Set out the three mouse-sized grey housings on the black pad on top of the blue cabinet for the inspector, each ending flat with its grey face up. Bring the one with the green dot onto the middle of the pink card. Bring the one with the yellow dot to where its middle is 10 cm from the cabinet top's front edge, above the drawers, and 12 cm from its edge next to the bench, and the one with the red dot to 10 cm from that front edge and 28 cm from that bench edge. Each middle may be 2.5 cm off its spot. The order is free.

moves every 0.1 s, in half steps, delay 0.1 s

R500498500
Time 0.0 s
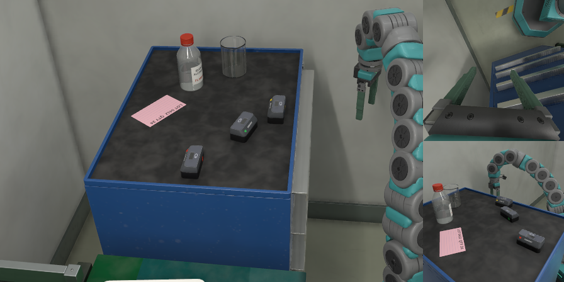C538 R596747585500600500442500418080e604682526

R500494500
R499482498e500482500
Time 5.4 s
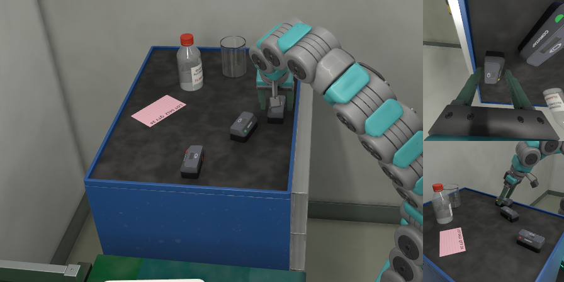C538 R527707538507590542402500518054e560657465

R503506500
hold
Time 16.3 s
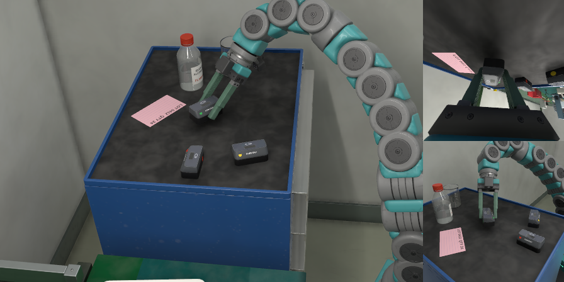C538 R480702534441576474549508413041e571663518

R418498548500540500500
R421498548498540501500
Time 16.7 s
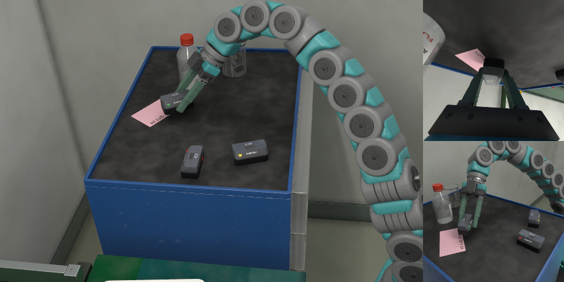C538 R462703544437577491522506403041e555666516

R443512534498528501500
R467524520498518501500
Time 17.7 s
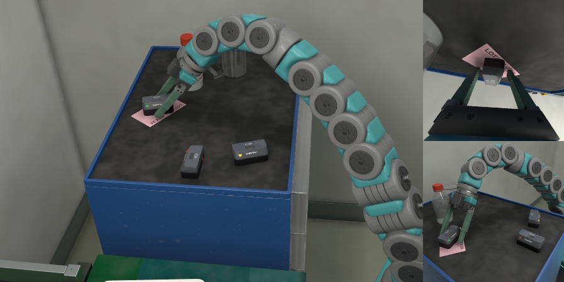C538 R451709551436577502503505400064e544670515

hold
R503474500501500502508
R504450499502496503500
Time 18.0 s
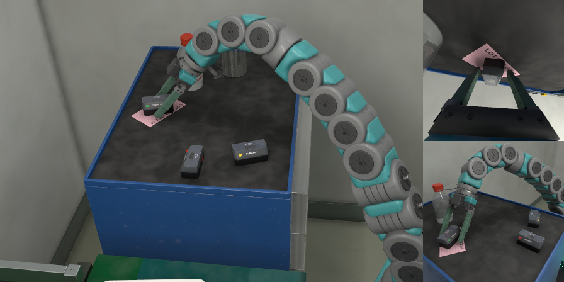C538 R451709551436577502503505400064e544670515

R507438487504484505500
R513440470505474506500
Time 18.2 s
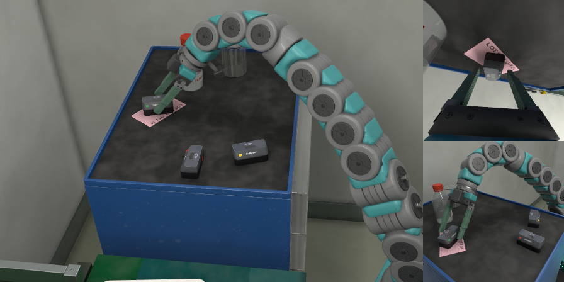C538 R451704551435576502504506400064e544669515

R520458450505468504500
R529478433504464502500
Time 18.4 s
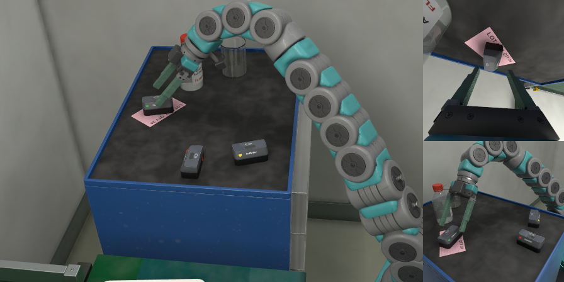C538 R452697547433574498513509401064e543669516

R531486426504462502500
R532492423504460502500
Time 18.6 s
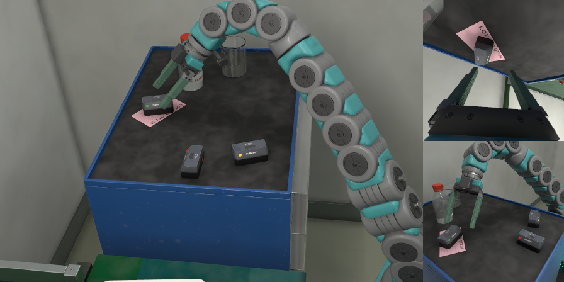C538 R455695540434574490526511404072e546667515

R532498423503460500500
R533500425503462500500
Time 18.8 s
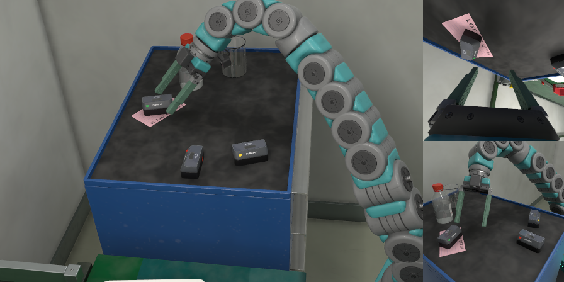C538 R457694534435574484537512408072e550665513

R533500422501462502500
R533498422501462502500
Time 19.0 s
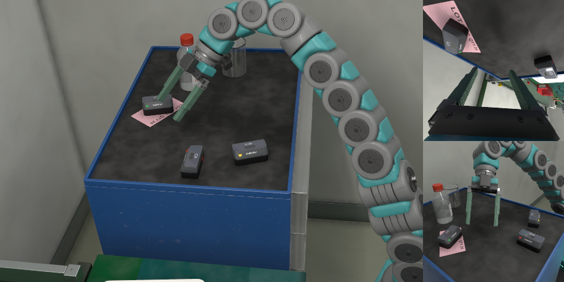C538 R460694525437574476550514414072e553664512

R533496425501462502500
R530498424501462502500
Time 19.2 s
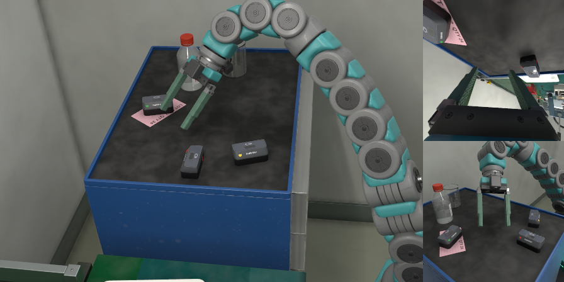C538 R465694514442574466564515425072e555663511

R530500424501460502500
R531502426501462502500
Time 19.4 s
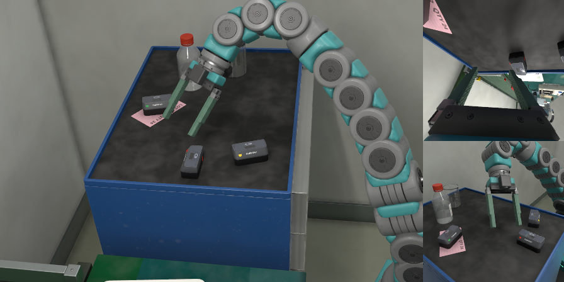C538 R468694506447573458574517435072e556662510

R529506435500466503500
R524508449500472503500
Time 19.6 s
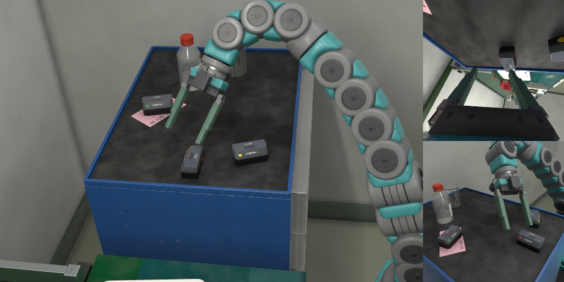C538 R471694497453573451583518447072e556662508

R514506472
R505500494500496500500
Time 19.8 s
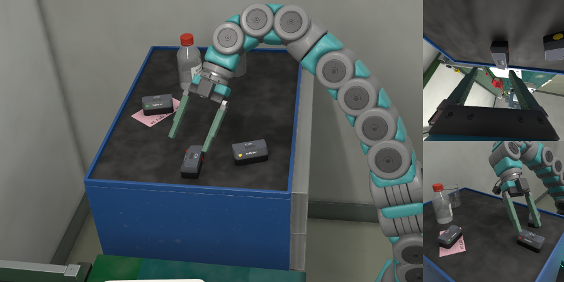C538 R473696491457573446588519456072e557662508

hold
R501498502
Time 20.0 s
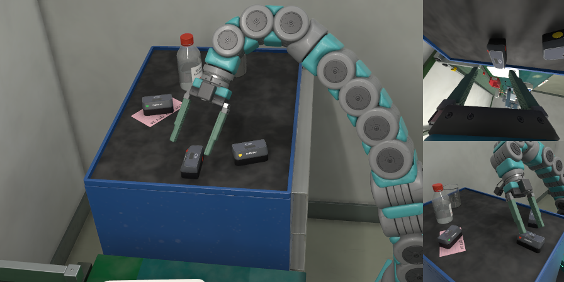C538 R474696490458573446588519457072e557662507

hold
hold
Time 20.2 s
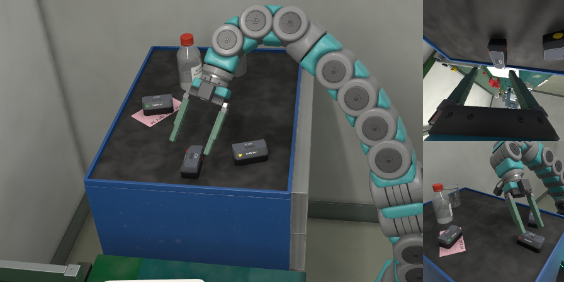C538 R474696490458573446589519457072e556662508

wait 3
R503518500500500493500
R504540499496500485500
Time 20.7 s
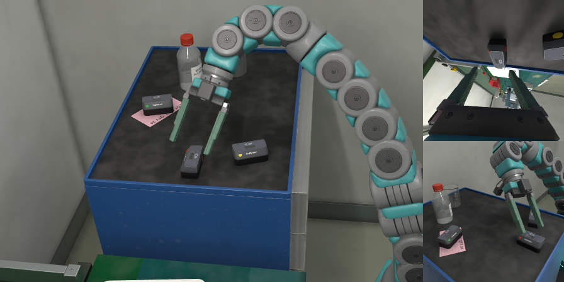C538 R474696490458573446589519457072e556662507

R503548500497500482500
R504544502498500484489
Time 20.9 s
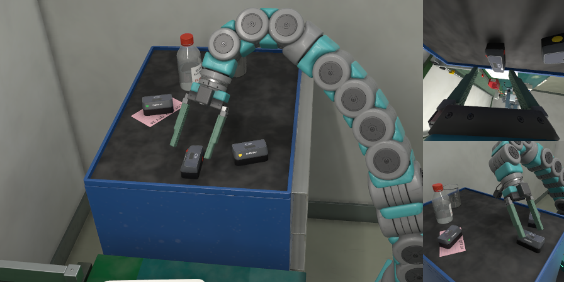C538 R474700490463574445589513457072e554663508

R503532500497500490500
R503518500499500496500
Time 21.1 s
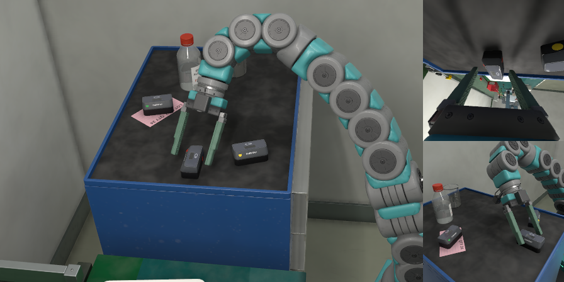C538 R474706490467576444590507457072e552665509

R504508499
hold
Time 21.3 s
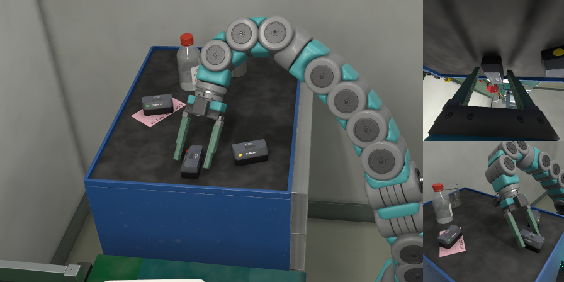C538 R474708490469576444590505457061e551665509

hold
R500498500500500500472
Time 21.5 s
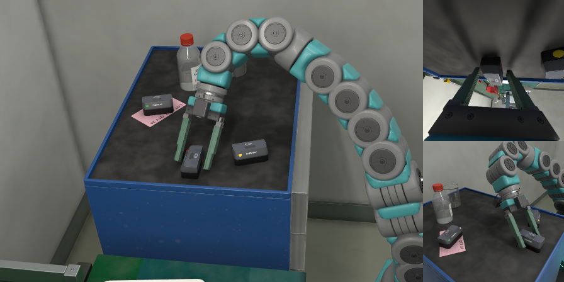C538 R474708490469577444590505457061e551665509

hold
hold
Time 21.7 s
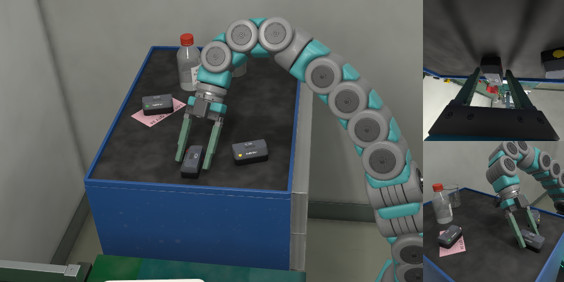C538 R474708490469577444590505457053e551665509

hold
R503496500
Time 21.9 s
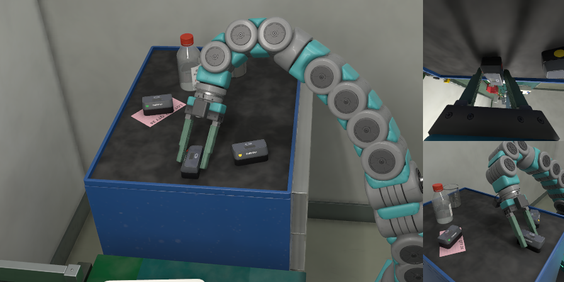C538 R474708490469577444590505457047e551665509

R503488500500500503500
R503478500501500504500
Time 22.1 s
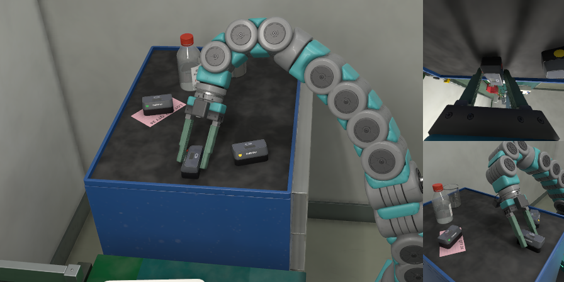C538 R474708490469577444590505457047e551665509

R503470500502500509500
R503470500501498512500
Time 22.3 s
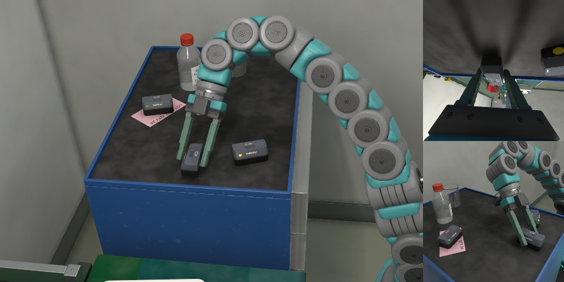C538 R474706490468576444590507457047e552665509

R503480500
R503490500
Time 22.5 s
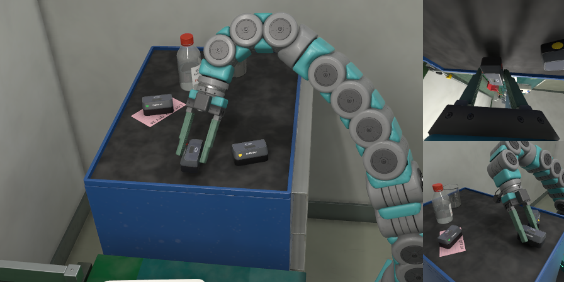C538 R474703490465575444590511458047e553664508

hold
hold
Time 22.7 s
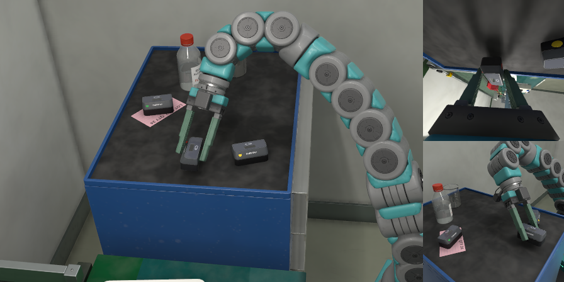C538 R474702490464575444590511458047e553664508

R515498516500506500500
R530498533500512500500
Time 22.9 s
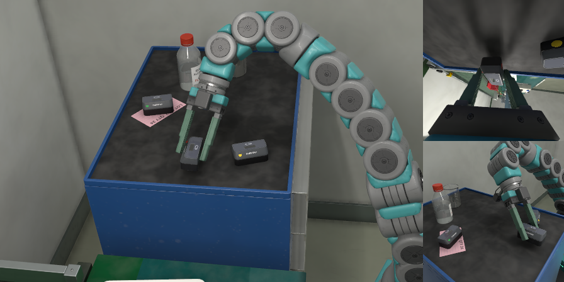C538 R474702490464575444590511458047e553664508

R547496552500516500500
R558500566500522497500
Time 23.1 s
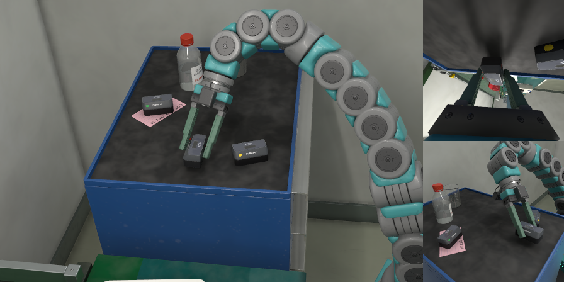C538 R477702493462575446588511454047e558663509

R564498574499524496500
R567496575499524496500
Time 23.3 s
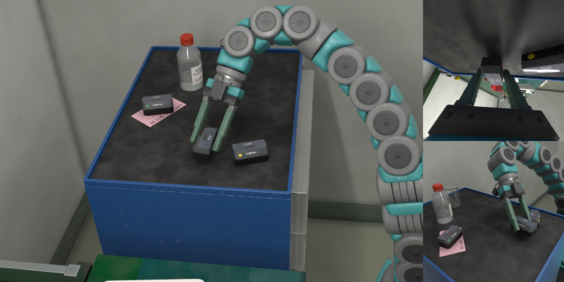C538 R481702498459575448585511449047e566662511

R565500576499524496500
R564500574500524497500
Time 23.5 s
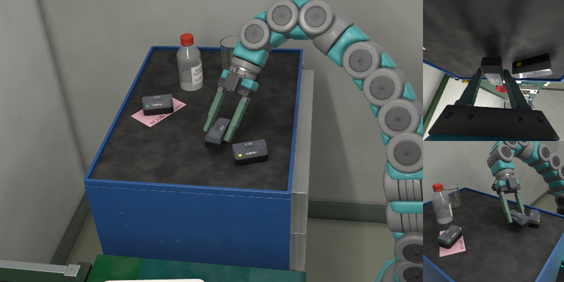C538 R490702509454575452579509439047e574661514

R567498575500524497500
R567498575500524497500
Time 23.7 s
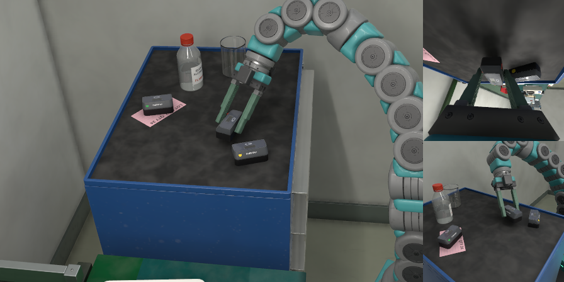C538 R496702515452575455574508434047e581661515

R561504569499524496500
R553512560499520496500
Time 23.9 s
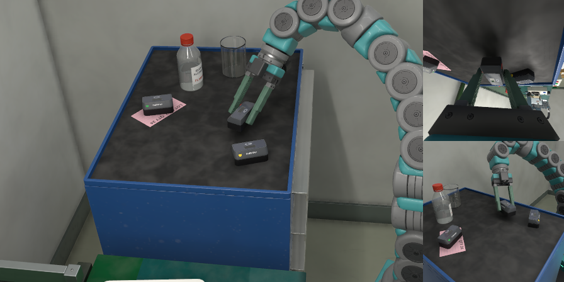C538 R505702525448576461566507425047e588661517

R539520541500514497500
R520526520500508500500
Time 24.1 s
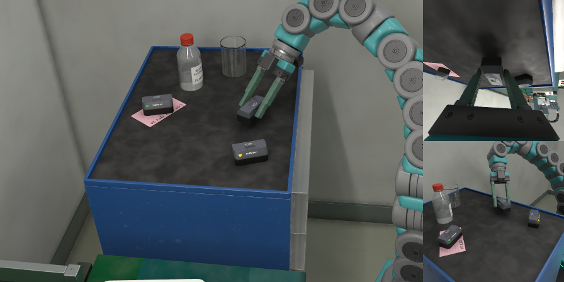C538 R511703532446576465560506420047e593662518

R508522507
R501514502500502500526
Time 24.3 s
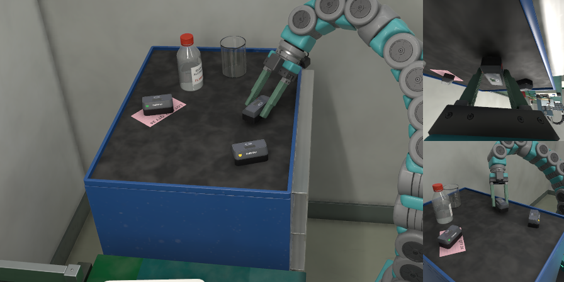C538 R513706535445576467557506418047e596663519

hold
hold
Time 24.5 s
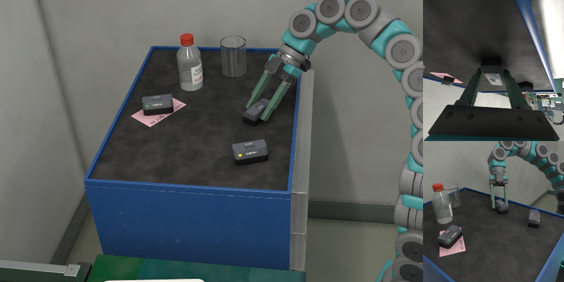C538 R513708535445576467557506418047e597663519

R502500499
hold
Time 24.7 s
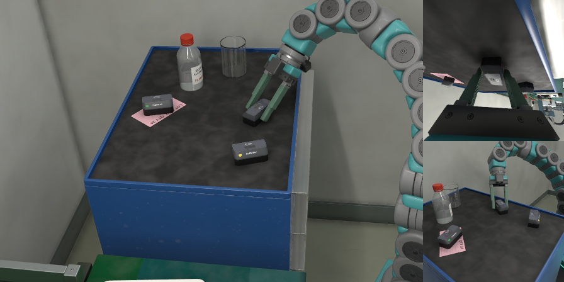C538 R513708535445576467557505418052e597663519

hold
hold
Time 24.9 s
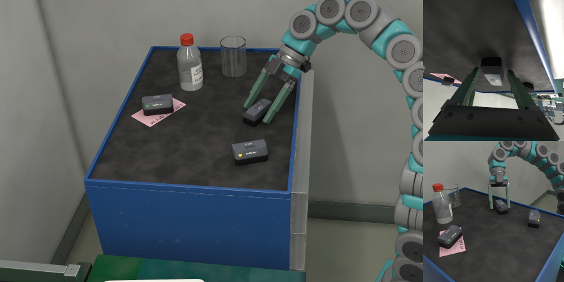C538 R513709535445576467557506418070e597663519

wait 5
R500500500
R499500498
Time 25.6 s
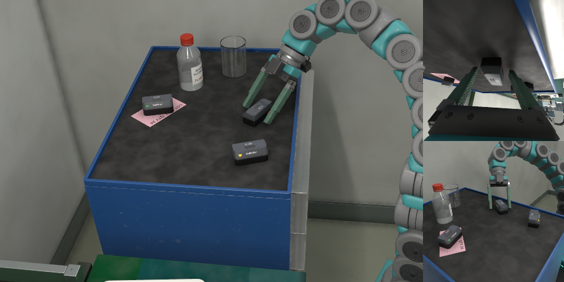C538 R513708535445576467557506418073e597663519

hold
R502498499
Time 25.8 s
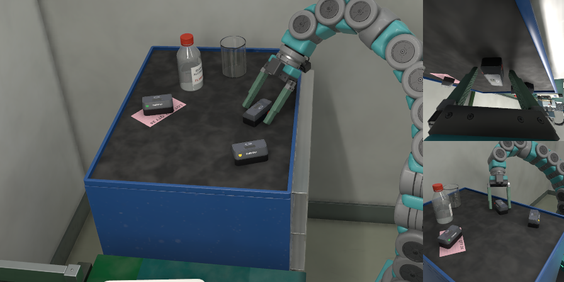C538 R513709535445576467557506418073e597663519

hold
R503496500
R504484499
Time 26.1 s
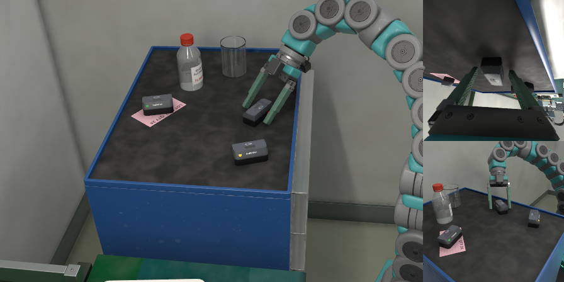C538 R513709535445576467557506418073e597663519

R510466500
R517444499505500504500
